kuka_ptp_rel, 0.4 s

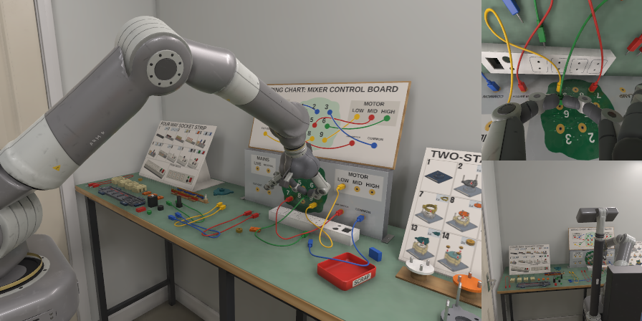R joints 39 43 41 83 -31 39 -106, 811 -93 105, 52 14 -84, -14 99 8, 4, tips 0 -16 159, 30 126 155, 0 11 160, -30 126 155. Torso joints 670. Base. Camera 47 -651 416, 65 73 -22, 75 -66 -1

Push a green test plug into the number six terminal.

PTP_REL {A1 -0.67, A2 1.10, A3 -0.05, A4 -2.00, A5 -0.23, A6 0.98, A7 -0.79}
GRIP(0.0)
